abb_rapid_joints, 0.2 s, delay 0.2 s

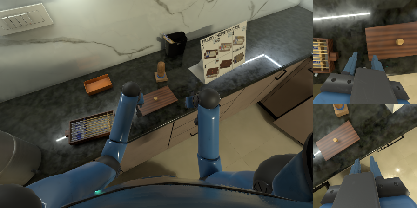R joints 1 -1 133 0 -104 -1, 479 -220 988, 48 0 -88, 0 -100 0, 30. L joints -21 16 100 -7 -102 23, 546 68 906, 26 3 -97, 8 -100 -1, 45. Torso joints 694. Base. Head -6 57. Camera 100 -7 1607, 54 -5 -84, -10 -100 0
T_ROB_R: MoveAbsJ [0.8,-0.6,133.5,0.2,-104.0,-0.8], vmax, fine, tool0;
T_ROB_R: g_MoveTo 30.1;
T_ROB_L: MoveAbsJ [-20.7,15.6,99.8,-6.9,-101.7,23.3], vmax, fine, tool0;
T_ROB_L: g_MoveTo 45.1;
Set_torso [694.4];
Set_base [0.0,0.0,0.0];
Set_head [-5.7,57.4];

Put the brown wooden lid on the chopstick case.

T_ROB_R: MoveAbsJ [0.8,-0.6,133.5,0.3,-104.0,-0.8], vmax, fine, tool0;
T_ROB_L: MoveAbsJ [-27.6,30.1,78.5,-8.2,-95.9,32.2], vmax, fine, tool0;
Set_base [0.1,0.1,0.0];
